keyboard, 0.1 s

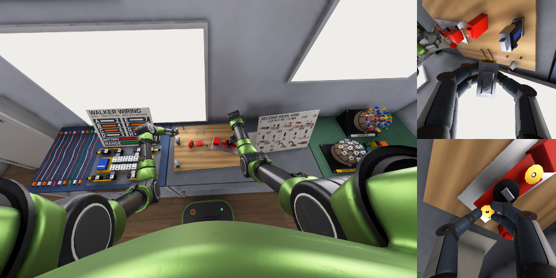R 203 890 468, 0 100 0, -65 0 76, 14, tips 0 -16 145, 12 15 146, -12 15 147. L -240 825 515, 71 63 31, -70 56 45, 13, tips 0 15 145, 12 -15 146, -12 -15 146. Base. Camera 1703, 0 87 49, 100 0 0

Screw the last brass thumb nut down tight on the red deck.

R> r1 x14 thumb 0 -6 2 index 0 3 1 middle 0 5 2 L> x12
